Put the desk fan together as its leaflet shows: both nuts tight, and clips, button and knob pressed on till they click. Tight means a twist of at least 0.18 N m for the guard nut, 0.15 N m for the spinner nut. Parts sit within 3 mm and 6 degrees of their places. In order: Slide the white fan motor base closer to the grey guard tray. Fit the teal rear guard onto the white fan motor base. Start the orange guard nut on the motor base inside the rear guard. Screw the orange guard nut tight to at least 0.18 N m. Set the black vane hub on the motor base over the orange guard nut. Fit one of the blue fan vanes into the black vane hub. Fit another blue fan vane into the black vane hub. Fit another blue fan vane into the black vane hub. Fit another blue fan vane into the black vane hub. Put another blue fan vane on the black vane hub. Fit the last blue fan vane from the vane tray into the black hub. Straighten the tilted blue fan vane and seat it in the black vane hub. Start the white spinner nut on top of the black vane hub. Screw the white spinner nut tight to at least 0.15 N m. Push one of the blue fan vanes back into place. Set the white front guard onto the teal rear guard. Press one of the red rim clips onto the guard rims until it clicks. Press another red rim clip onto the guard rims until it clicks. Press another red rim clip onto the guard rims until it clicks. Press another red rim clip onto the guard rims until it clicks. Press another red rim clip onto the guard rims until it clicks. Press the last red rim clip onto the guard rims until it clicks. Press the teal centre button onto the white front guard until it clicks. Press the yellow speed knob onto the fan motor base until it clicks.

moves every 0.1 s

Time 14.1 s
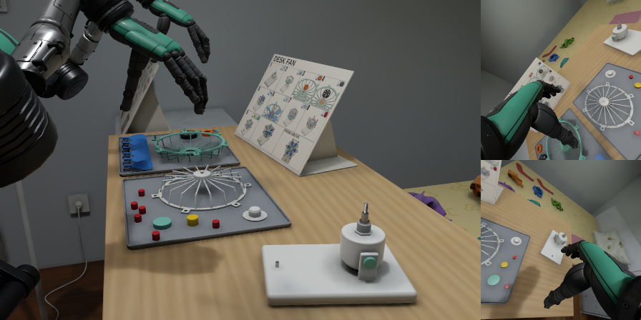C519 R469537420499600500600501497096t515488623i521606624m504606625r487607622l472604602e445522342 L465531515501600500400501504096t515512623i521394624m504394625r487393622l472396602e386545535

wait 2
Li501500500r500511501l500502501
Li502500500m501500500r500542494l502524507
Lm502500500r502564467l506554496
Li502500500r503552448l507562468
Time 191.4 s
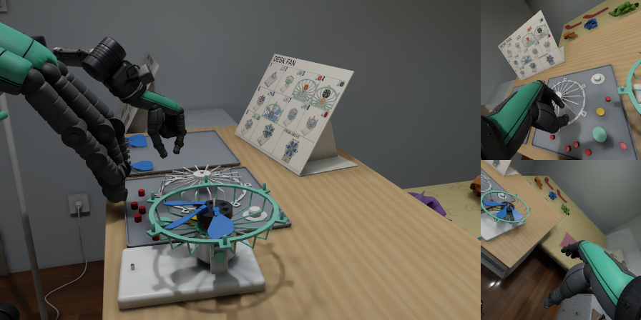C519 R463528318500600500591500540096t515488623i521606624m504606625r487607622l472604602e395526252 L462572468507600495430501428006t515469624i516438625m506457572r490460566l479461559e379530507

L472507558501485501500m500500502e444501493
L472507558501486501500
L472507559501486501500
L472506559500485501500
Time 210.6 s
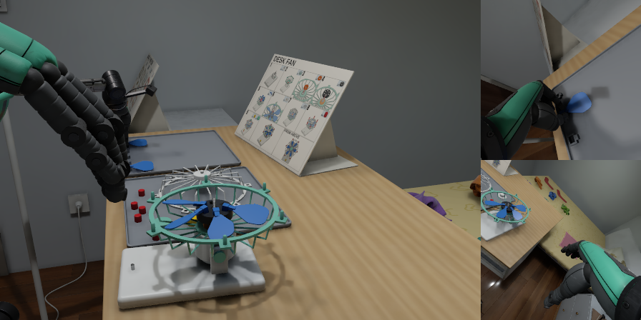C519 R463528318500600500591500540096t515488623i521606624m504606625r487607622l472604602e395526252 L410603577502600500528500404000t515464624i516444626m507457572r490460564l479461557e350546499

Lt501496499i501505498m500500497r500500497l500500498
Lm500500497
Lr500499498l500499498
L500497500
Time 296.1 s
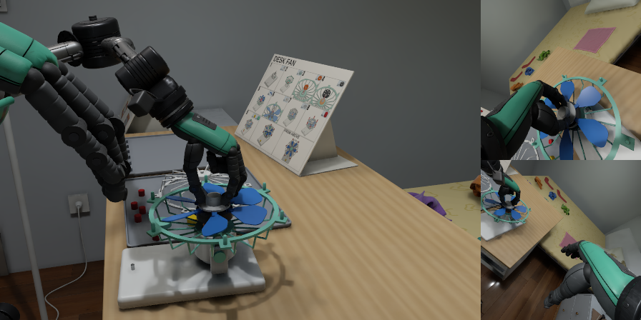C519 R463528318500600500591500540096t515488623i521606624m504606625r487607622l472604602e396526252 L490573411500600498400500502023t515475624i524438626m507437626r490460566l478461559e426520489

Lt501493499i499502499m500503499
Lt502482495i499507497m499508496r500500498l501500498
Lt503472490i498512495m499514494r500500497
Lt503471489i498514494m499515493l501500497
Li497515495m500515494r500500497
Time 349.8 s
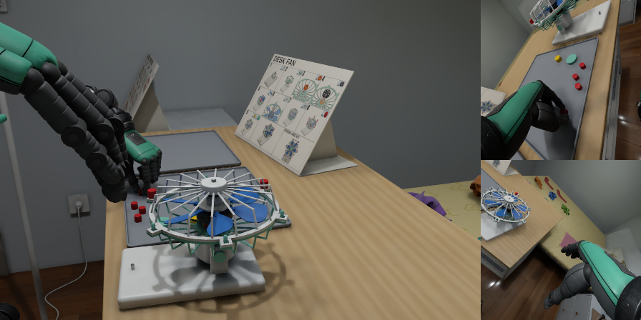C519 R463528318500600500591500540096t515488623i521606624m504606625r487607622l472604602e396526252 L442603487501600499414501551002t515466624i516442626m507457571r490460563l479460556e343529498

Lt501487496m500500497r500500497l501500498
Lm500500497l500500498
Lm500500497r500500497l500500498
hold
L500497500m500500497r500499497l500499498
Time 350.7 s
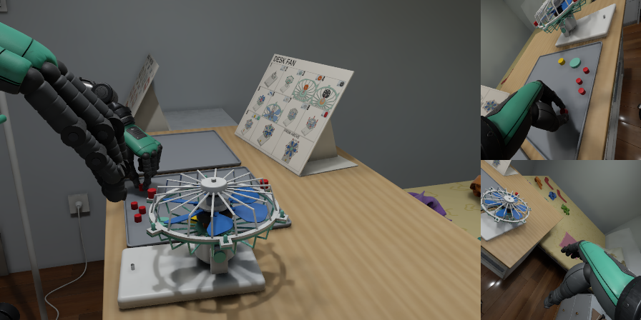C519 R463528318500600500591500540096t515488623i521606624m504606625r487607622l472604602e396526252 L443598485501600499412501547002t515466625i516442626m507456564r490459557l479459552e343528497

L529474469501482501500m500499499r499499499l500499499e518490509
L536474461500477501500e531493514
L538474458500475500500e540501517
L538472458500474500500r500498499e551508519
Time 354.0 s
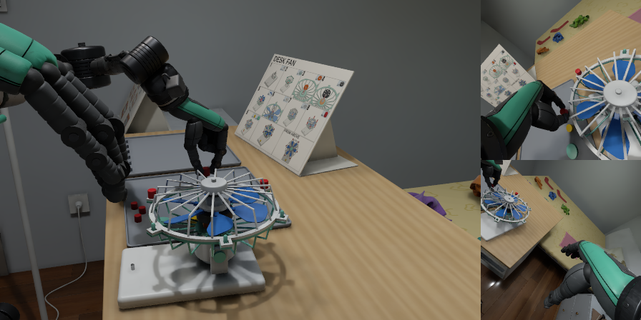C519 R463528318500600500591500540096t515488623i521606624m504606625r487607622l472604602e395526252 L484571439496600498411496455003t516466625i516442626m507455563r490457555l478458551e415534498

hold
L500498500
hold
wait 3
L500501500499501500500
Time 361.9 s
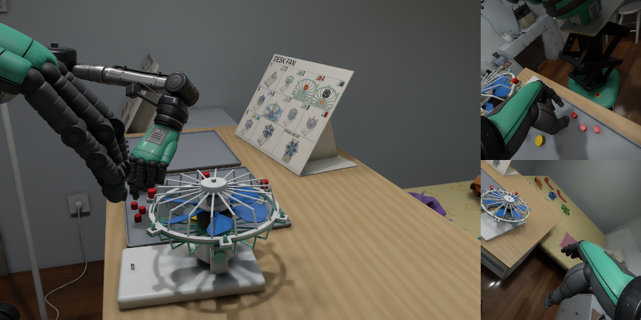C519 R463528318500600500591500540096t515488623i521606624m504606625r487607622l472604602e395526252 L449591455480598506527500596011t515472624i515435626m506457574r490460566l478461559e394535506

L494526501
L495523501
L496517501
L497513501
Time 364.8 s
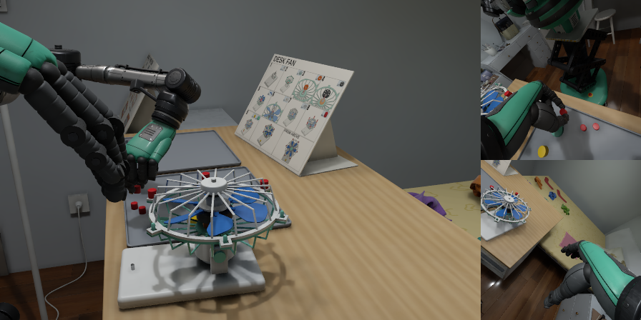C519 R463528318500600500591500540096t515488623i521606624m504606625r487607622l472604602e395526252 L447584454483598511550499586003t515467624i516442626m506456566r490459559l479459553e398536504

L508446474501536500500t501491497i502509497m500499498r500499498l500500499e550501483
L513458461501535501500t501490497i502510496l500499498e559495475
L516469452501533501500t501489497i501511496m500499498r499499498e562481467
L518476446501532500500m500500498e559467460
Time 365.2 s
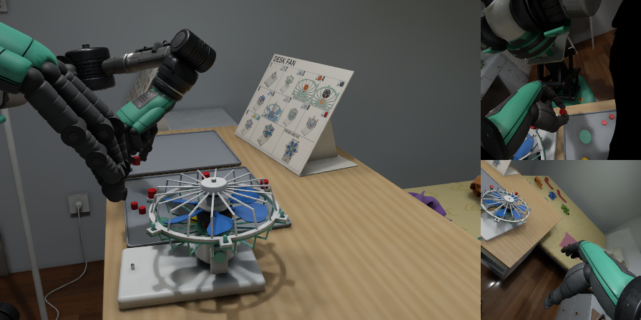C519 R463528318500600500591500540096t515488623i521606624m504606625r487607622l472604602e396526252 L452566440490598518585499552003t515467624i516443625m506455564r490458557l478458552e421534494

L518477444500531500500e553457453
L518478443500531500500e545454447
L518479444500531499500e537450439
Re501500500 L518478444500531499500e526446433
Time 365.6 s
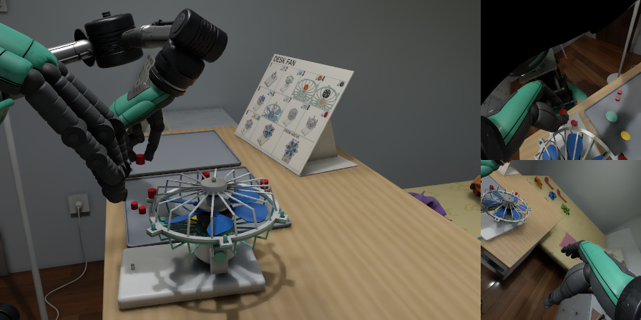C519 R463528318500600500591500540096t515488623i521606624m504606625r487607622l472604602e396526252 L460557417500598521600498509003t515467624i516443625m507455563r490457556l478458551e440515472

L517480445500532499500e515447429
L516494449499535499500e509463433
L514511457499539499500e507482442
L508532474499536499500e507500465
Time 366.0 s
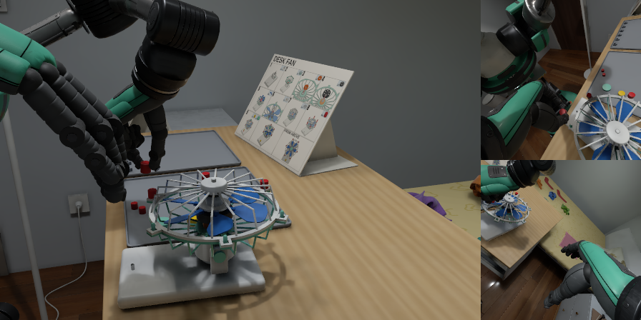C519 R462528317500600500591500540096t515488623i521606624m504606625r487607622l472604602e396526252 L467554396511598518592497460003t515467624i516443625m507455563r490457556l478458551e444499444

L503543490499529499500e507511487
L500540500499519500500e506512497
L499527501499510500500e504509500
L499513500e503507501
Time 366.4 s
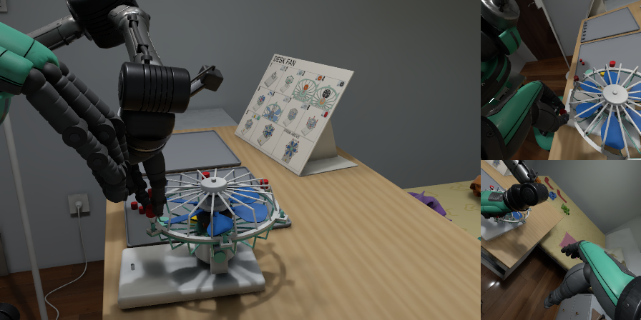C519 R463528318500600500591500540096t515488623i521606624m504606625r487607622l472604602e396526252 L468569393516598513576496435003t515467624i516443625m507455563r490457556l478458551e446503440

Lt501490497i501508497e501502500
Lt501494498i501505499
Lt501495499i501504499m500500501r500500501l501501501
Lm500500502r500501502
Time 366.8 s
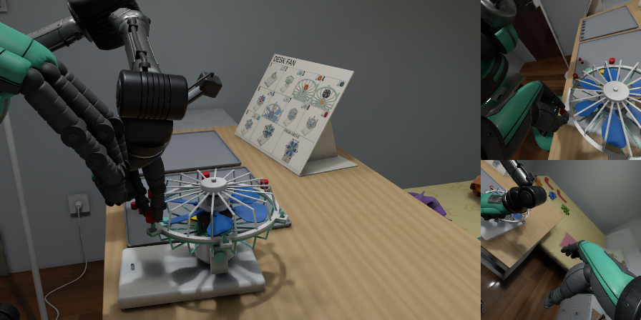C519 R463528317500600500591500540096t515488623i521606624m504606625r487607622l472604602e396526252 L468570393517598513575496434003t515467624i516442626m507455563r490457556l478458551e447503440

L500501501500500499500m500501503l501501502
L501501502
L501502502
L500502501
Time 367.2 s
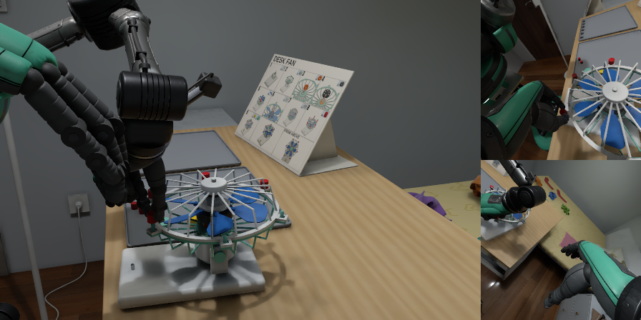C519 R463528318500600500591500540096t515488623i521606624m504606625r487607622l472604602e396526252 L468571393517598513575495434003t516467624i516442626m507456566r490458558l479459553e447504440

L500502500
L500502500
hold
L500501500
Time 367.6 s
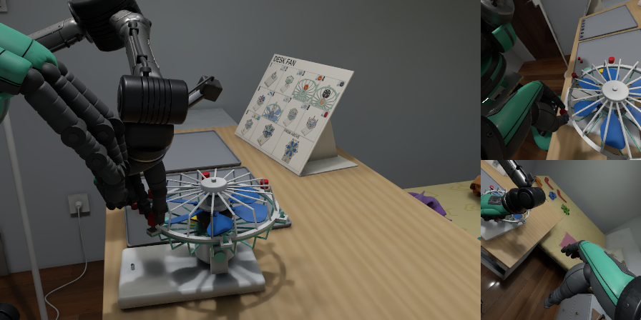C519 R463528317500600500591500540096t515488623i521606624m504606625r487607622l472604602e396526252 L468572393517598513575495435003t516467624i516442626m507456566r490458559l479459553e447504440

L500502501
L500503501
L499503500
L499502500
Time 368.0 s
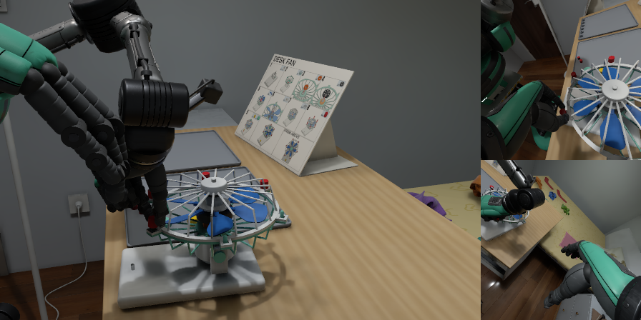C519 R463528317500600500591500540096t515488623i521606624m504606625r487607622l472604602e396526252 L469573394517598513575495435003t516467624i516442626m507456566r490458559l479459553e447505440

L500502500
L500502500
L500502500
L499502500
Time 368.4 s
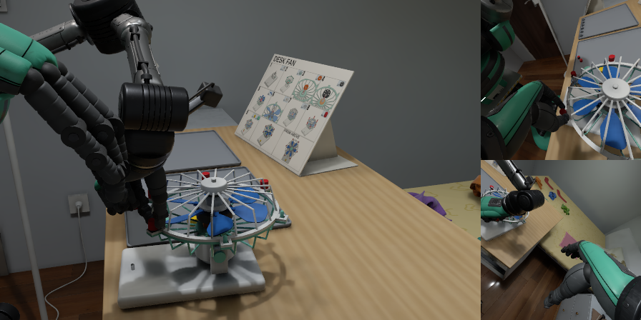C519 R463528318500600500591500540096t515488623i521606624m504606625r487607622l472604602e396526252 L468574393517598513575495435003t516467624i516442626m507456566r490458559l479459553e447505440

hold
L500500500t500493498i500505498m500500501r500500501
Li500506498
Lm500499499r500500499
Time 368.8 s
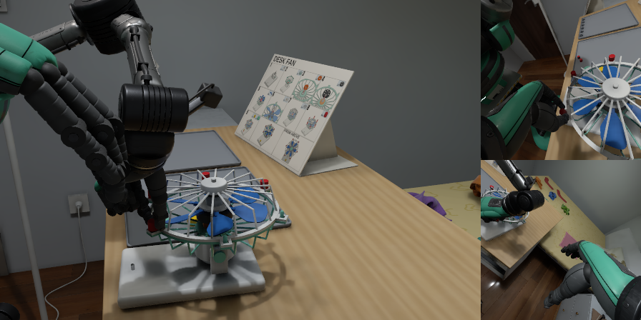C519 R463528318500600500591500540096t515488623i521606624m504606625r487607622l472604602e396526252 L468574393517598513575495434003t515466624i516442626m507455566r490458558l479459553e447505440

Ll500500499
Lr500499499
hold
Lt501495499i501505499
L499499501
L499498501m500501501r500501501l500500501
hold
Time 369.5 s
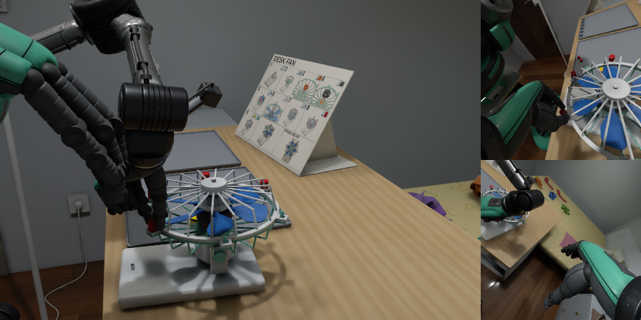C519 R463528317500600500591500540096t515488623i521606624m504606625r487607622l472604602e396526252 L468574394517598513575495434004t516467625i516442626m507455565r490458558l478459553e447505440

hold
hold
L500499500
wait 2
Lt500496499i500503499
Lt500499500i500501500
Lt500501500i500499500
Lt500502500i500499500
Lt500502500i500498500
Lt501503500i500497500
Lt500504500i499494500m500500502r500500502l500500501
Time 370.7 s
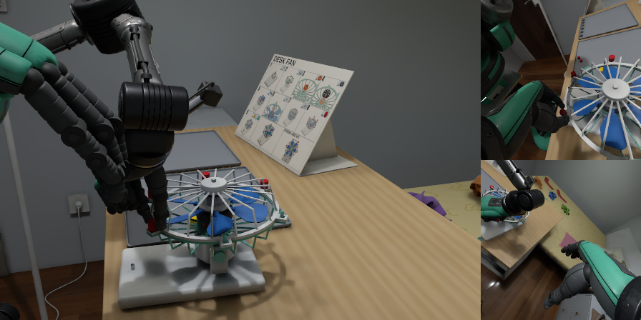C519 R463528318500600500591500540096t515488623i521606624m504606625r487607622l472604602e396526252 L468573394517598513575495435008t516470625i516439626m507456566r490459559l478459554e447505440

Lt500502500i499496500r500501504l501501504
Lm500500502r500501505
Lt500499500m500500502r500501504l501501504
L499497500m500500502l500500502
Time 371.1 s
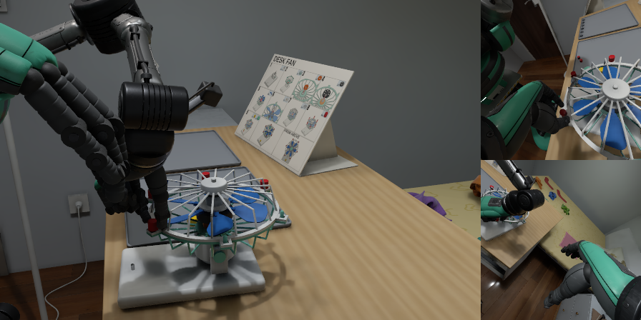C519 R463528318500600500591500540096t515488623i521606624m504606625r487607622l472604602e396526252 L468573394517598513575495435011t515472625i515435626m507456569r490460564l479461558e447505440

L498487499499499500500i500500499m500500502r500500502l500500502
L497475498499495500500t500500499i500499499m500500502
L498460500499485501500t500501500m499500502e492483503
L498454507498475502500m499500502e486474508
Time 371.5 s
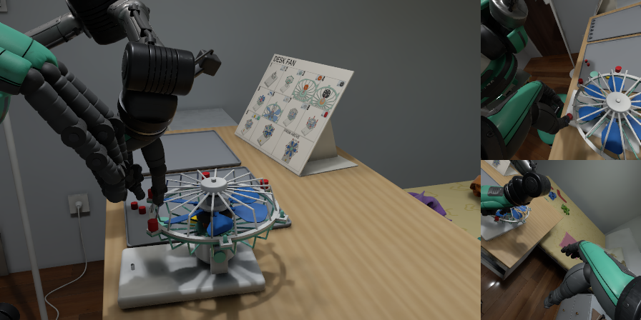C519 R463528317500600500591500540096t515488623i521606624m504606625r487607622l472604602e396526252 L467561393515598514584495446011t515472624i515435625m506456571r490460566l479461559e446501442

L494465524496466502500m500500502e483479530
L488485542496462503500m500500502e481492552
L485506555495464503500m500500502e479507567
L483520559496467502500e473518573
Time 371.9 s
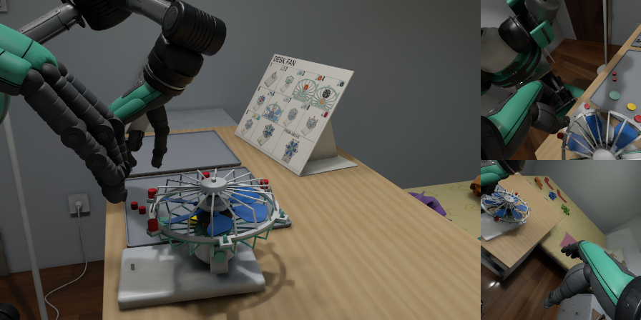C519 R463528318500600501591500540096t515488623i521606624m504606625r487607622l472604602e396526252 L463557411504599512600496494012t515472625i515434625m506457574r490460566l479461560e438497460

L482525560496468501500e466522570
L482526559496468501500e457523565
L482525559496469500500
L482525559496469500500
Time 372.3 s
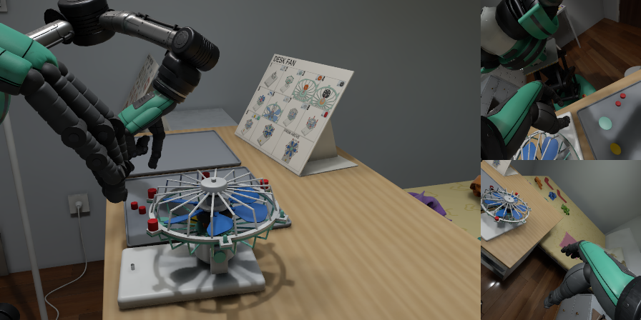C519 R463528317500600501591500540096t515488623i521606624m504606625r487607622l472604602e396526252 L456567432500600507594498534012t515472625i515434625m506457574r490460566l479461560e422507488

L481525559496469499500e441547547
L482526558497469499500
L483527556497470499500
L485528547498472499500
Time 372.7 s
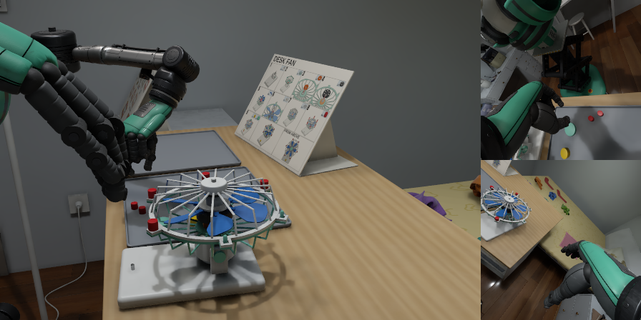C519 R463528318500600500591500540096t515488623i521606624m504606625r487607622l472604602e396526252 L449578456499600501570500571012t515472625i515434625m506457574r490460566l479461560e396526505

L490528529499477499500
L496523513499485499500
L499513504500493499500
hold
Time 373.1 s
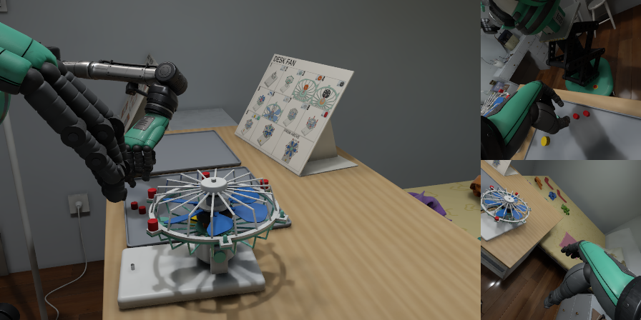C519 R463528318500600500591500540096t515488623i521606624m504606625r487607622l472604602e396526252 L447587464500600499551501586012t515472625i515434625m506457574r490460566l479461560e384535507

hold
hold
hold
L501508500
L501518500
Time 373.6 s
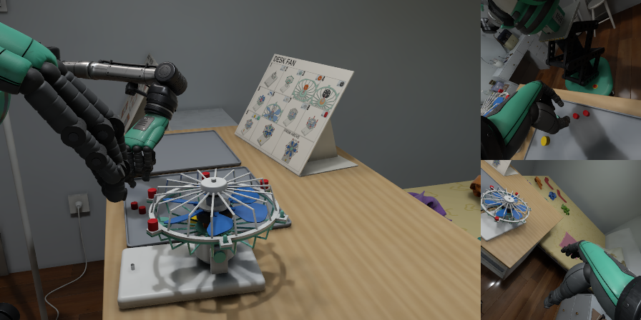C519 R463528318500600500591500540096t515488623i521606624m504606625r487607622l472604602e396526252 L447588464500600499551501586012t515472625i515434625m506457574r490460566l479461560e385534507

L500525500
L499525500
L499521500
L500517500501500500500
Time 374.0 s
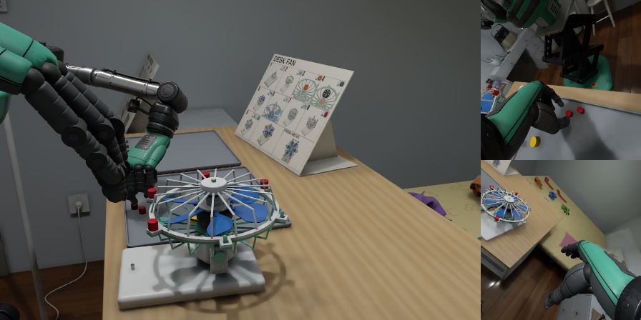C519 R463528318500600500591500540096t515488623i521606624m504606625r487607622l472604602e396526252 L447598464500600499551501586012t515472625i515434625m506457574r490460566l479461560e386534507

L500514500
L500512500
L500507500
hold
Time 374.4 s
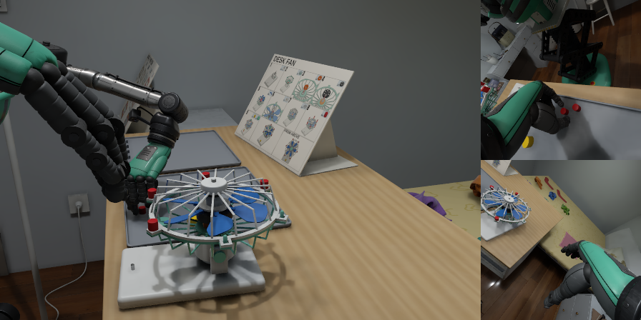C519 R463528318500600500591500540096t515488623i521606624m504606625r487607622l472604602e396526252 L447603464500600500551500586012t515472625i515434625m506457574r490460566l479461560e387534507

hold
Lt500496499i500502500
Lt500494499i500504500
Lt500494500
Li500504500
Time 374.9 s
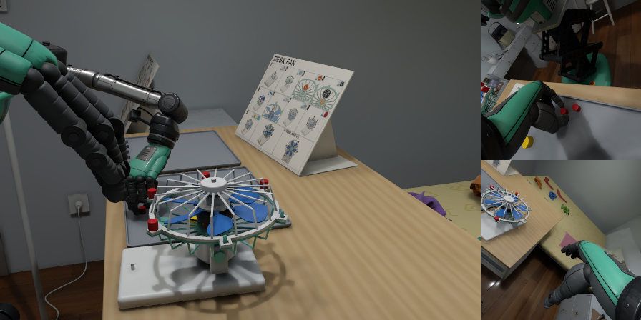C519 R463528318500600500591500540096t515488623i521606624m504606625r487607622l472604602e396526252 L447603464500600500551500586007t515468624i515436625m506457574r490460566l479461560e387534507

Lt499497500i500504500
Lt499496500i500504500
Lt500498499i500501499
Lt501494498i501505498m500500499r500500499l500500499
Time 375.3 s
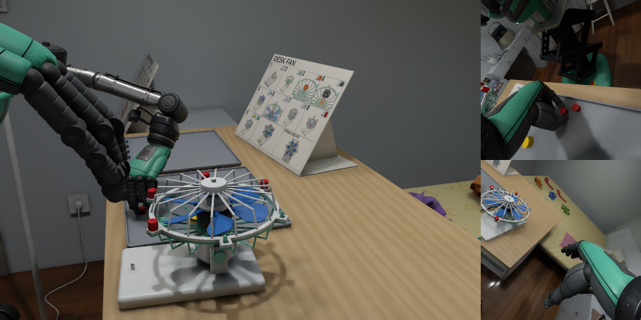C519 R463528318500600500591500540096t515488623i521606624m504606625r487607622l472604602e396526252 L447603464500600500551500586003t515466625i515439626m506456574r490460566l479461560e387534507

Lt502490497i502509497m500500497r500500497l500500497
Lt502489497i502511497l501500497
Lm500500497r500500497
Lm500500497r500500497l501499498
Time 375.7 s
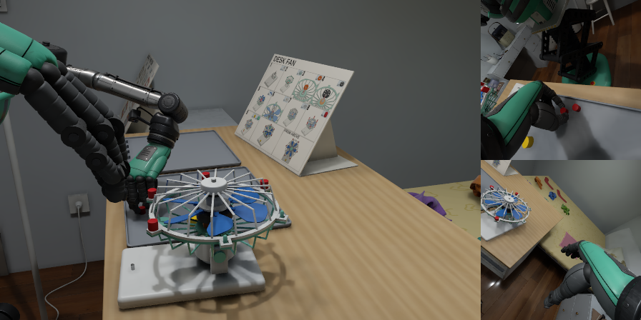C519 R463528318500600500591500540096t515488623i521606624m504606625r487607622l472604602e396526252 L447603464500600500551500586002t515465624i516440625m506456572r490460563l479461557e387534507

Lm500500497l501500498
Lm500500497r500500497l500500498
Lm500500497r500500497l500500498
hold
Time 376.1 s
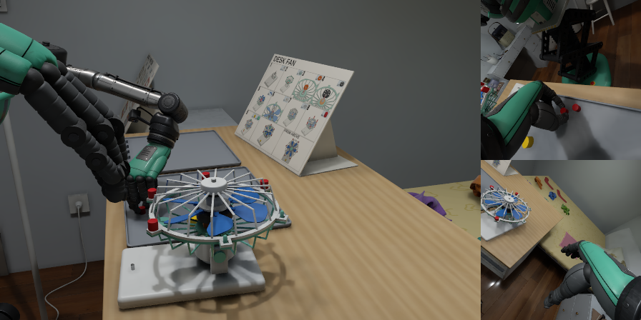C519 R463528318500600500591500540096t515488623i521606624m504606625r487607622l472604602e396526252 L447603464500600500551500586002t516465624i516440625m506456568r490460560l479460554e387534507

L500496500m500500497r500499497l500499498
L500490500
L500478500m500500497l500499498
L500466500500502500500
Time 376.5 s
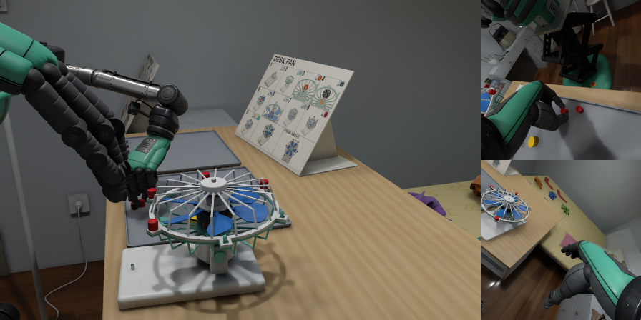C519 R463528318500600500591500540096t515488623i521606624m504606625r487607622l472604602e396526252 L447597464500600500551500586002t516465624i516440625m506456564r490459557l478459552e386534507

L500453500500505500500m500499498r499499499l500499499
L502444497500506500500
L508443487500507500500
L515449475501509500500r500498499
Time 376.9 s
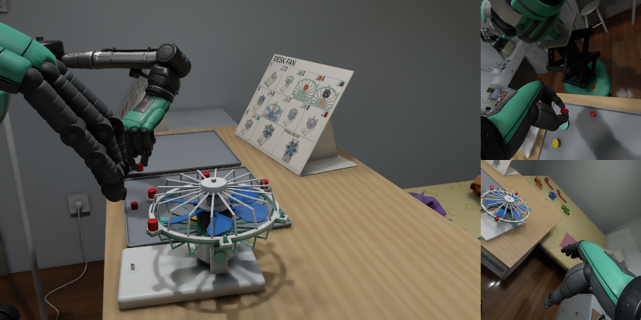C519 R462528318500600500591500540096t515488623i521606624m504606625r487607622l472604602e396526252 L449575461501600500559500581002t516465624i516440625m506455563r490458556l478458551e388532507

L524462462501509500500
L529474453500508501500
L532481449500507501500
L533484447500507500500
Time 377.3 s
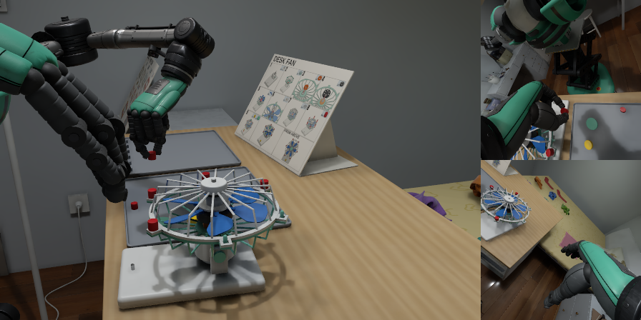C519 R463528318500600500591500540096t515488623i521606624m504606625r487607622l472604602e396526252 L459565445500600501567499574002t516465624i516440625m506455563r490457555l478458551e408520501

L533484447500507499500e551476468
L532485447500507499500e547478464
L532485447499507499500e546481458
L533485447499507499500e542486455
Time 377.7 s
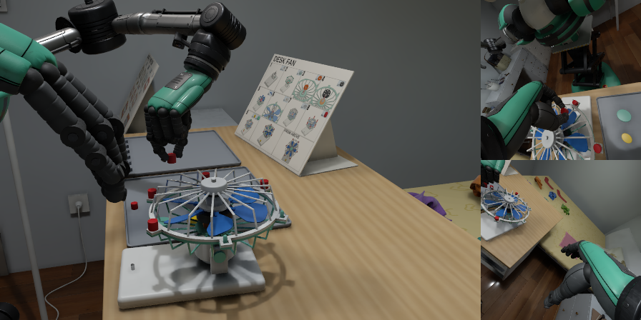C519 R463528318500600500592500540096t515488623i521606624m504606625r487607622l472604602e395526252 L472558423501600501574499567002t516465624i516440625m506455563r490457555l478458551e428511485

L534484447500507499500e540489449
L533484447500507499500e536490444
L533485447500507499500e532494439
L532487448500507498500e529498435
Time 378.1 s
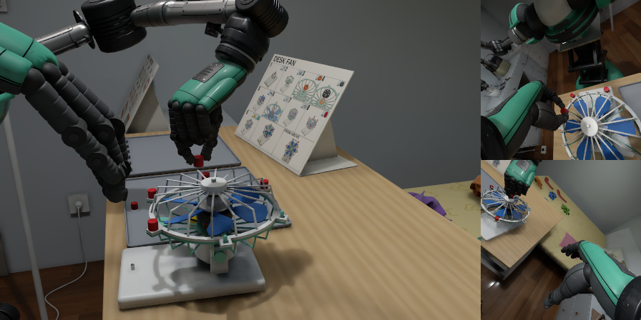C519 R463528318500600500591500540096t515488623i521606624m504606625r487607622l472604602e396526252 L487550398501600501582498558002t516465624i516440625m506455563r490457555l478458551e443507461

L529502452500508498500e524507435
L525519459500509498500e518514440
L517536475500508499500
L507543490500506499500t502489497
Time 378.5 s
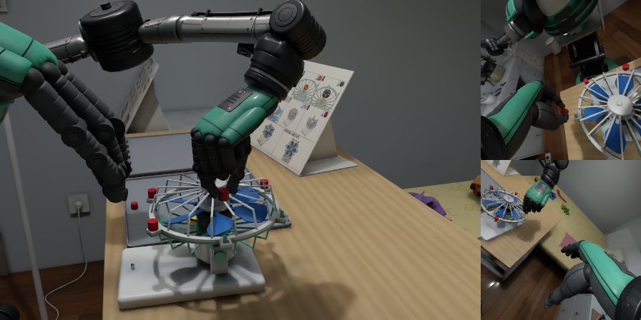C519 R463528317500600500591500540096t515488623i521606624m504606625r487607622l472604602e396526252 L495557384502600502587497549002t516465624i516440625m506455563r490457555l478458551e450512438

L501540500500504499500
L500527501
L500513500
hold
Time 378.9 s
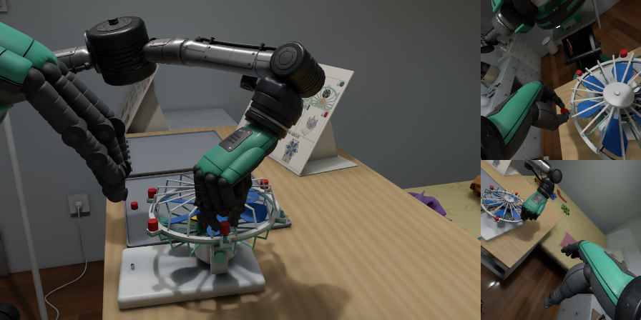C519 R463528318500600500591500540096t515488623i521606624m504606625r487607622l472604602e396526252 L496569384503600502589496546002t516464624i516440625m506455563r490457555l478458551e451518438

hold
hold
hold
L500500501499500499500t501491497i500508497
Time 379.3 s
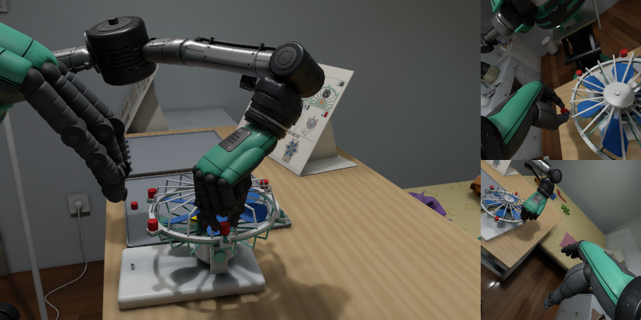C519 R463528318500600500591500540096t515488623i521606624m504606625r487607622l472604602e396526252 L496569384503600502589496546002t516464624i516440625m506455563r490457555l478458551e451518438

L500501500498500498500t501495498i500505498r500500501
L500502500t501496499i500503499m500501502r500501502l501501501
L499503500m500501503l501501502
Lt500496499r500501502
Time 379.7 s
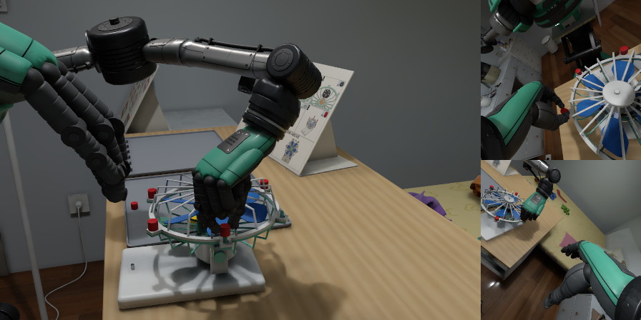C519 R463528318500600500591500540096t515488623i521606624m504606625r487607622l472604602e396526252 L496570384505600500589495546002t517465624i515439625m507456565r490458557l479459552e451519440

L500501500m500500502r500501502
L500501500
L500502500e500497498
hold
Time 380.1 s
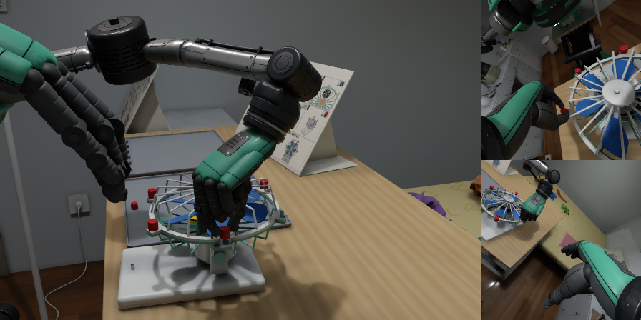C519 R463528318500600500591500540096t515488623i521606624m504606625r487607622l472604602e396526252 L496571384505600500589495546002t517465624i515439625m507456566r490459559l479459553e451518440

L500501500
hold
L500502500
L500502500
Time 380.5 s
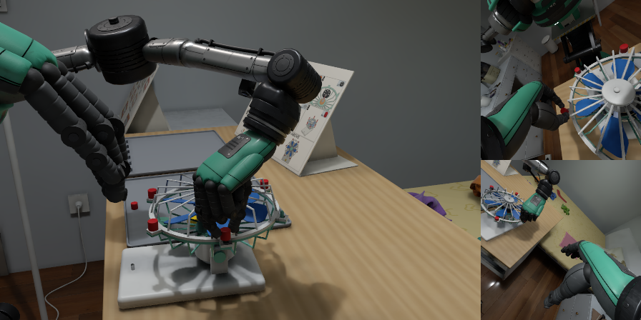C519 R463528318500600500591500540096t515488623i521606624m504606625r487607622l472604602e396526252 L496572384505600500589495546002t517465624i515439625m507456566r490459559l479459553e451518440

L499503500
L499502500
L500502500t499496499i501505499m500500501l500500501
hold
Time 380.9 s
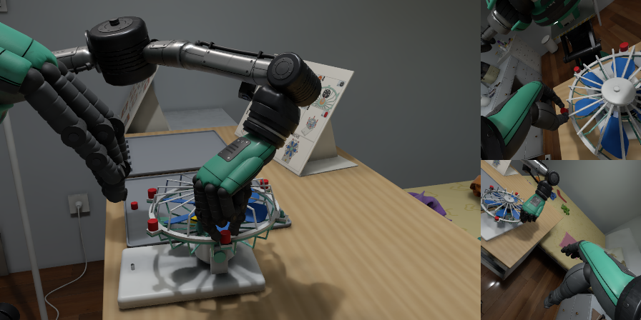C519 R463528318500600500591500540096t515488623i521606624m504606625r487607622l472604602e396526252 L496573384505600500589495546002t516465624i516439625m507456566r490459559l479459553e451519440

L500501500
hold
L500501500
hold
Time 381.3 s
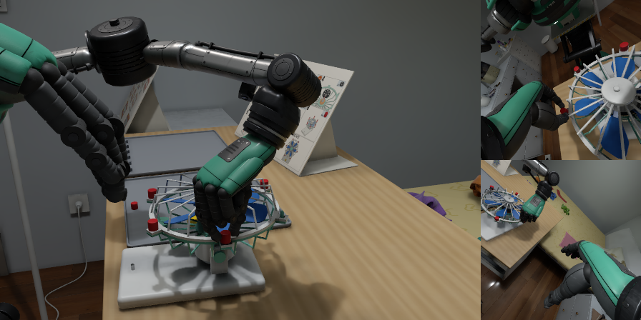C519 R463528318500600500591500540096t515488623i521606624m504606625r487607622l472604602e396526252 L496573384505600500589495546002t516465624i516439625m507456567r490459559l478459554e451519440

hold
L499502500t500491497i501509497m500500499
Lt500487496i502513496m500500498r500499498l500500499
L500503500t500485495i502515495l500499498
L500503500t501483493i503516494m500499498r500499498
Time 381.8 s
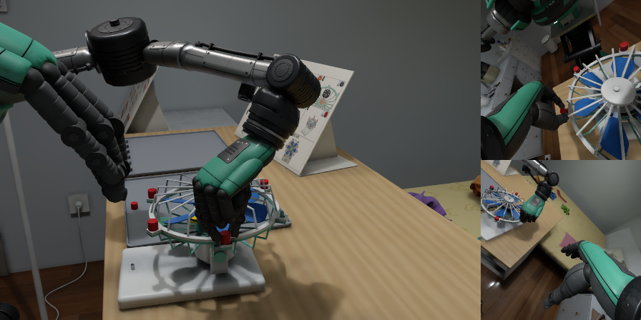C519 R463528318500600500591500540096t515488623i521606624m504606625r487607622l472604602e396526252 L496574384505600500589495546001t516465624i516440625m507456565r490458558l478459553e451519440

L500503500t501481493i503518493m500499498r500499498
Ll500500499
L500501499
L500499499m500500499
